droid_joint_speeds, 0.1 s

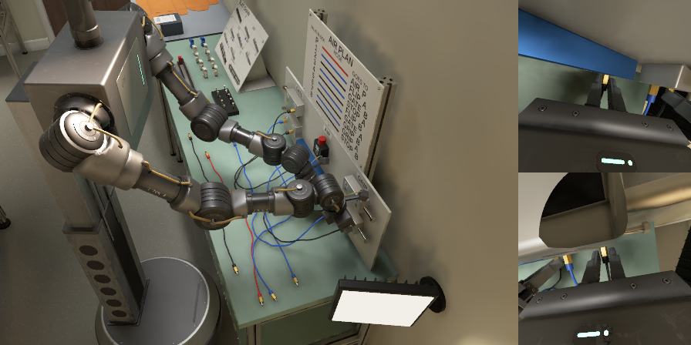R joints 41 -7 -5 54 -8 -72 -3, 726 -121 123, 39 14 -91, 34 -94 0, 17. L joints 32 -10 -20 56 -7 -52 57, 683 2 68, 53 -27 -80, 30 -83 48, 12. Torso joints 940. Base. Camera 479 -942 1177, -2 70 -71, 100 2 0

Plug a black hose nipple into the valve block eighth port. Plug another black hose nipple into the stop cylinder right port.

[-0.07, 0.00, 0.02, 0.29, -0.03, -0.22, 0.01, 0.80, -0.07, 0.01, 0.00, 0.28, -0.01, -0.21, 0.02, 0.75, 0.000, 0.000, 0.000, 0.00]
